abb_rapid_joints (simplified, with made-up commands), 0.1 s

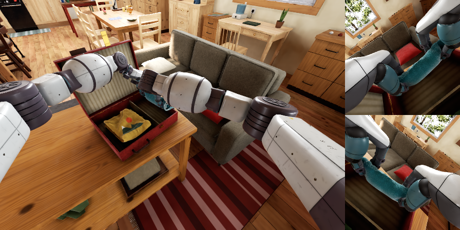R joints 92 14 -81 80 30 -93 97, 845 53 898, 5 2 -100, 84 -54 3, 10, tips 19 41 152, 30 70 154, 6 71 154. L joints 99 28 -86 50 111 -51 -44, 949 160 900, -1 -6 -100, -58 82 -4, 13, tips 23 -36 155, 29 -71 156, 6 -69 155. Torso joints 484. Base. Head 0 45. Camera 195 0 1450, 71 0 -71, 0 -100 0
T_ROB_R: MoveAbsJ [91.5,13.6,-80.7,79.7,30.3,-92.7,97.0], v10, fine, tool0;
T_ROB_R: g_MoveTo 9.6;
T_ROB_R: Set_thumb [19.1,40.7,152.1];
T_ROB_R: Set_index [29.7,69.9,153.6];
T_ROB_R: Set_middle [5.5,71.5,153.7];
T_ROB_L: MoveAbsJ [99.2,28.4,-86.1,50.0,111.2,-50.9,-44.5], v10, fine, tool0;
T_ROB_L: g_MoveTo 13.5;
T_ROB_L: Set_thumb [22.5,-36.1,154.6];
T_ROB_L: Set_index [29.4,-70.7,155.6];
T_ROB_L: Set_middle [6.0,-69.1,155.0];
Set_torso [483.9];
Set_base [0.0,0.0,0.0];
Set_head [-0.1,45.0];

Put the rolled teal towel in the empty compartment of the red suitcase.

T_ROB_R: MoveAbsJ [90.1,13.4,-79.4,79.7,32.1,-92.2,97.1], v150, fine, tool0;
T_ROB_R: g_MoveTo 0.0;
T_ROB_R: Set_thumb [22.8,51.6,149.1];
T_ROB_R: Set_index [29.0,63.9,151.5];
T_ROB_R: Set_middle [5.9,67.6,152.3];
T_ROB_L: MoveAbsJ [99.4,28.9,-87.6,50.5,110.1,-52.5,-42.9], v150, fine, tool0;
T_ROB_L: g_MoveTo 0.0;
T_ROB_L: Set_thumb [21.2,-42.5,153.1];
T_ROB_L: Set_index [29.3,-66.4,154.3];
T_ROB_L: Set_middle [5.6,-66.9,153.8];
Set_base [0.0,0.2,0.0];
